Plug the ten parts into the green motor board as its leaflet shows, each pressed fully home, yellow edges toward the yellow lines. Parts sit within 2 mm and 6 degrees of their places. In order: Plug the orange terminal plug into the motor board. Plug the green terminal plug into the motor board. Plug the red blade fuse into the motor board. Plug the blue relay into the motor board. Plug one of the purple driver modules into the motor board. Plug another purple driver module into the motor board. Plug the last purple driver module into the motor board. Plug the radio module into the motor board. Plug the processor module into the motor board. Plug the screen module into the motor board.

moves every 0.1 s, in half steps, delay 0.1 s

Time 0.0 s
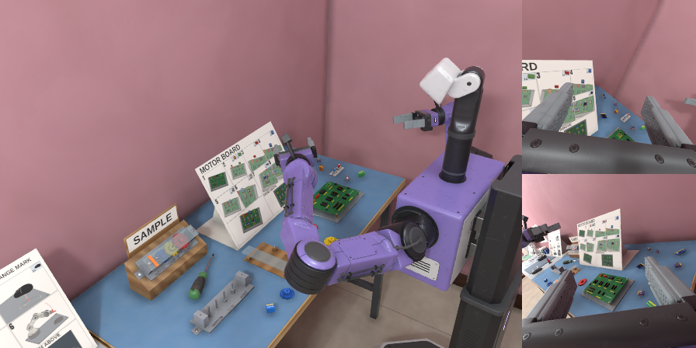C530 R622680647401507487489522597094e669741603 L519660573497507600598482504094e519661434

hold
R500496500 L500496500
R500488500e500488500 L500488500e500488500
R500474500e500474500 L500474500e500474500
R500458500e500458498 L500458500e500458500
R500444500e500446502 L500444498e500446500
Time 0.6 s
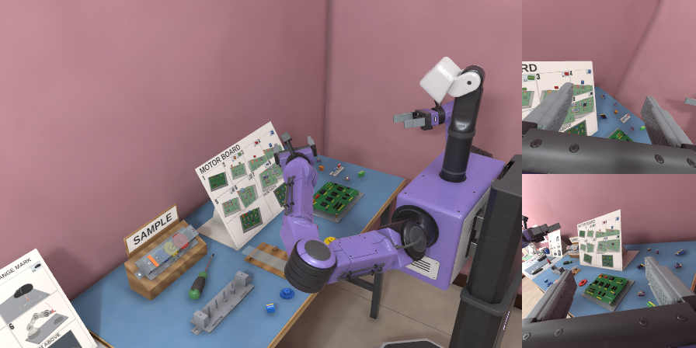C530 R622678647401507487489522597094e668740603 L519659573497507600598482504094e519659434

R500432500e499438508 L500432498e504434500
R500432500e499438506 L500432500e504434500
R500436500e500440504 L500436500e502436500
R500440500e500442500 L500440500e500440500
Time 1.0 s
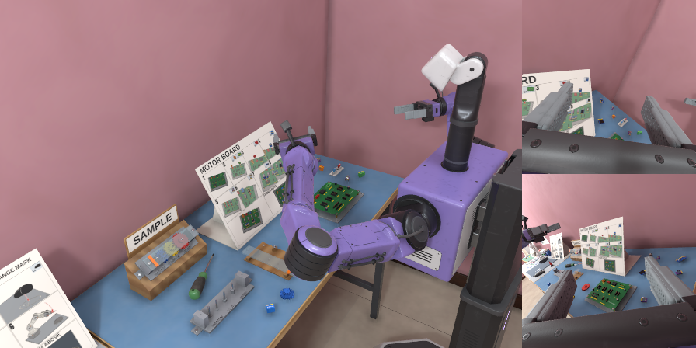C530 R622669647401507487489522597094e668731604 L519649573497507600598482504094e520650434

R500440500e498442500 L500440500e500440500
R500440498e498442500 L500440500e500440500
R500440498e500442500 L500440500e500440500
R500442500e500442500 L500440500e500442500
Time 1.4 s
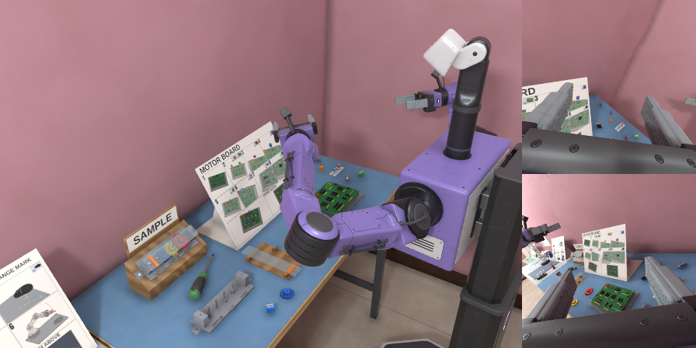C530 R622659647401507487489522597094e668722604 L519640573497507600598482504094e520641434

R500442500e500442500 L500442500e500442500
R500444500e500442500 L500442500e500444500
R500442500e500442500 L500444500e500442500
R500444500e500442498 L500444498e500444500
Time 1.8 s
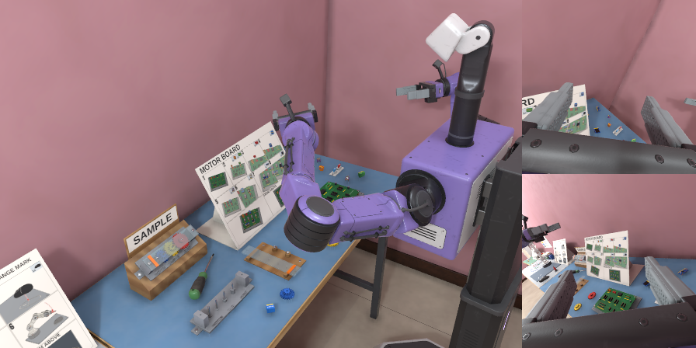C530 R622650647401507487489522597094e668713604 L519631573497507600598482504094e520632434

R500442500e500442498 L500442498e500442500
R500444500e500442498 L500442498e500444500
R500448500e501444494 L500448500e498448500
R500460500e501452490 L500460500e496458500
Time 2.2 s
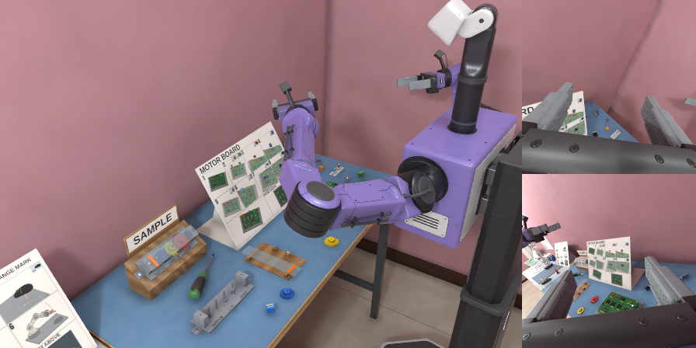C530 R622641647401507487489522597094e668704604 L519622573497507600598482504094e520623434

R500474500 L500476500
hold
hold
R500498500
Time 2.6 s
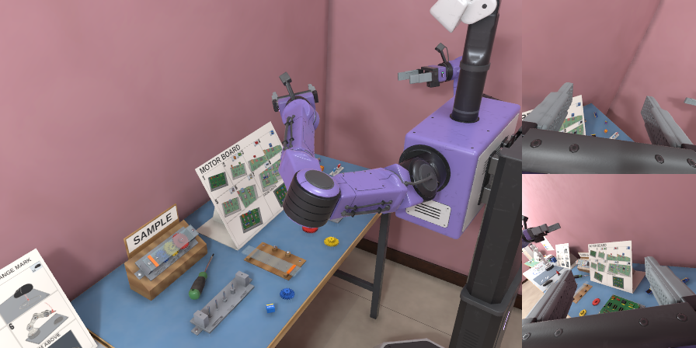C530 R622636647401507487489522597094e668698602 L519617573497507600598483504094e519618434

hold
hold
B501500503
B506500516
B514500534
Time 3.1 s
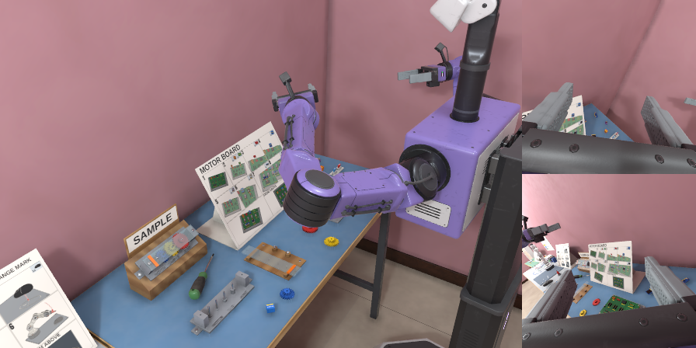C530 R621636647401507487489522597094e668698603 L519617572496507600598483505094e519617434

R494500501 L494502499 B520501549
B521501553
R492500499 B518501546
B512500529
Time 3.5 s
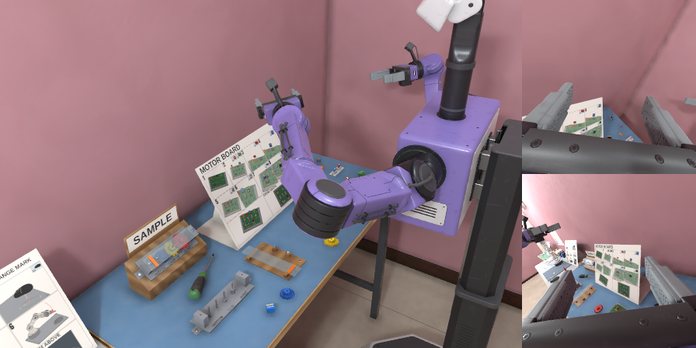C530 R595637650404508473476523594094e651698611 L504617561483507598597482518094e524617425

hold
R512498499 L510494501
hold
hold
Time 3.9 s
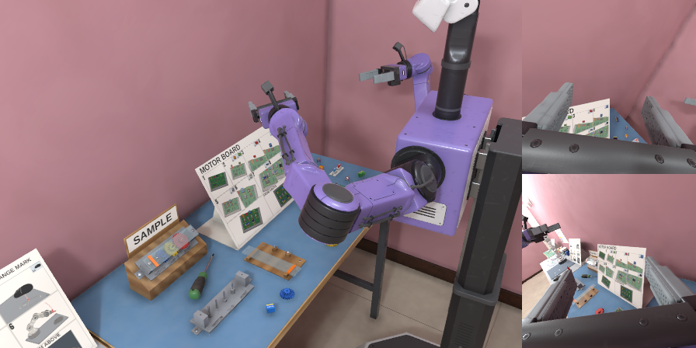C530 R589636649405507470472522593094e643698613 L501617558480507598596483521094e526617421

hold
hold
hold
hold
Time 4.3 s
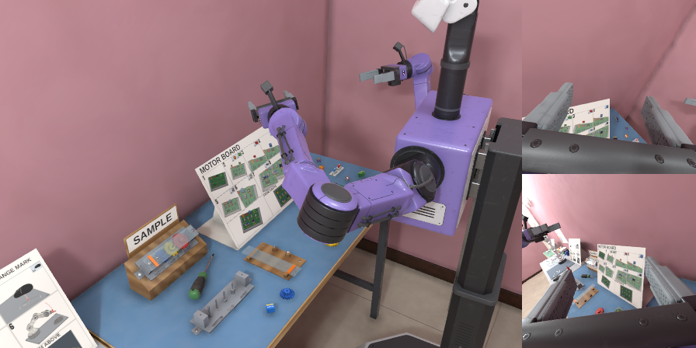C530 R589636649405507470473522594094e643698613 L501617558480507598596482521094e526617422

hold
hold
hold
hold
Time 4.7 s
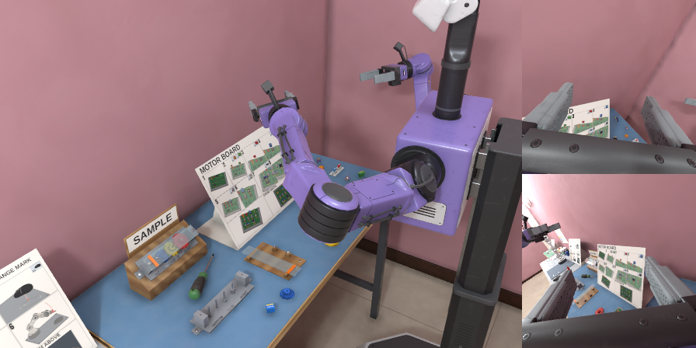C530 R589636649405507470473522594094e643698613 L501617558480507598596482521094e526617422

R504496502500502502500
R505492509498504504500
R511484515497508506500
R516478524495510510500e477498506
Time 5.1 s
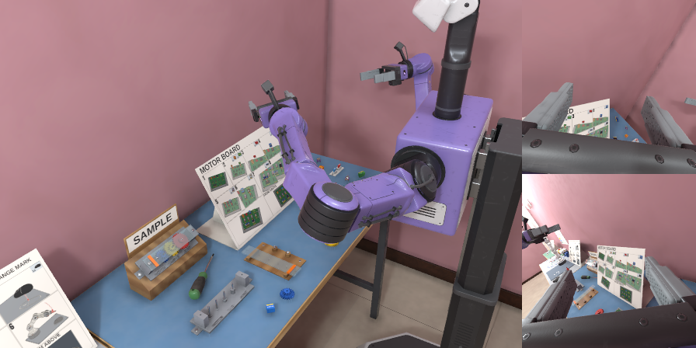C530 R590636650404506471473523594094e643698613 L501617558480507598596482521094e526617422

R523470530493514513500e467496507
R531464537490518517500e457494508
R538458546488522521500e451492509
R545454550483524527500e443490509
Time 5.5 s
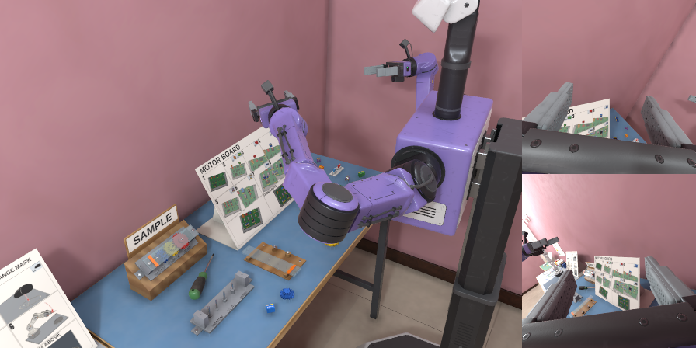C530 R594631655402499479479524595094e639697614 L501617558480507598596482521094e526617422

R553452557479526530500e435486510
R563452560475526536500e427480511
R572454565470526539500e420474513
R580460568468526545500e412468514
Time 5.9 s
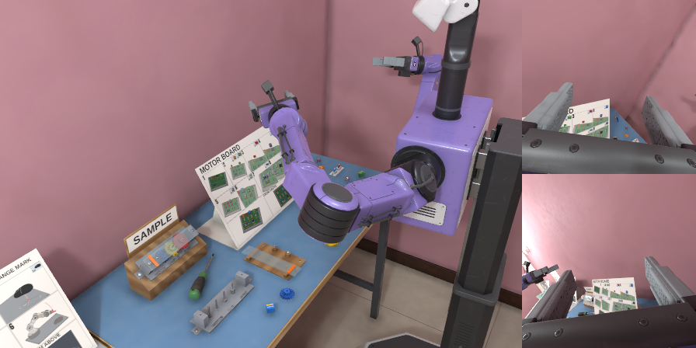C530 R602624663402481493487532594094e630695616 L501617558480507598596482521094e526617422

R584468568461524551500e406460513
R586480570457520556500e401450511
R586492570452514560500e399440511
R580508570448508565500e395428508
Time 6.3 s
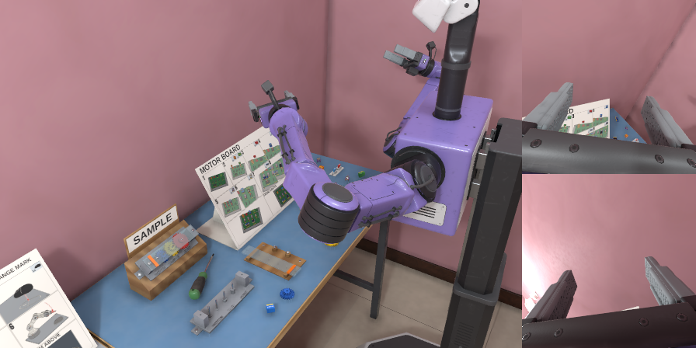C530 R615619674411456512488548587094e616690618 L501617558480507598596482521094e526617422

R570522569443502569500e393418504
R554536567439492573500e394406500
R534546563439482577500e396392496
R511552557440470581500e402380493
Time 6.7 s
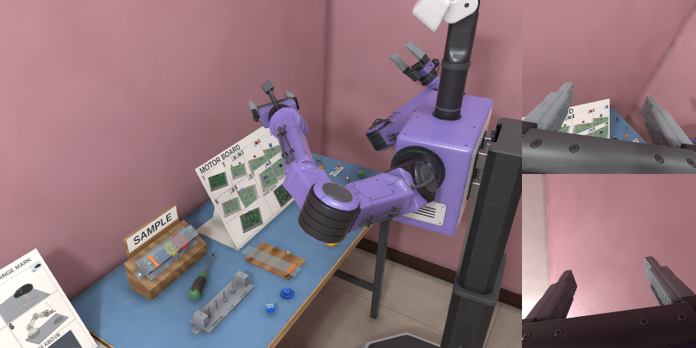C530 R626622685432433529468563570094e600678619 L501617558480507598596482521094e526617422

R483552551442458583500e411368490
R462544539448444587500e423358489
R447540529453430596500e437350488
R444548521456418608500e457352492
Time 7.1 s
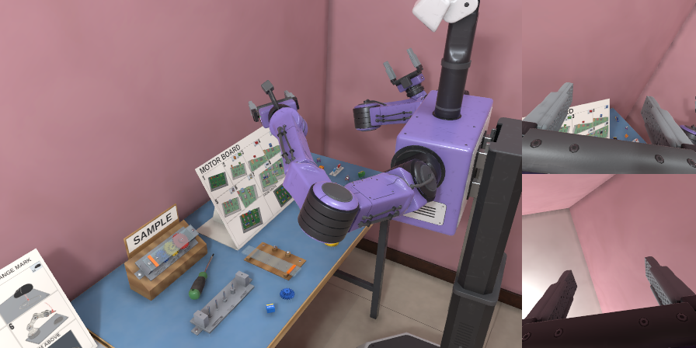C530 R625630692459418540427556539094e586659618 L501617558480507598596482521094e526617422

R450582519453410616500e478370500
R460630516447412618500
R471682513439420613500
R472722501433428610500e518478526
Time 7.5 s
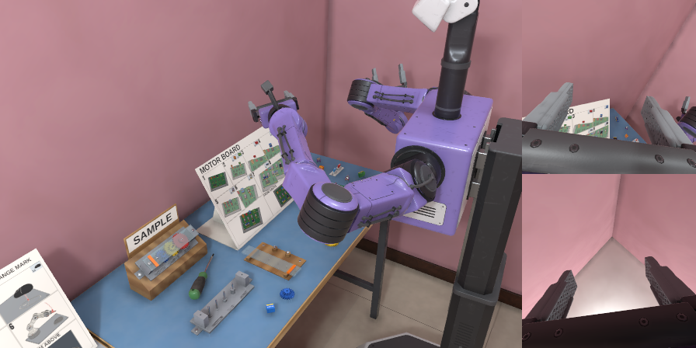C530 R618644695491415551401503488094e581639618 L501617558480507598596482521094e526617422

R467744485431438612500e522500526
R455748464433446616500e523508528
R439738442438454623500e523510528
R421720426444462629500e524508526
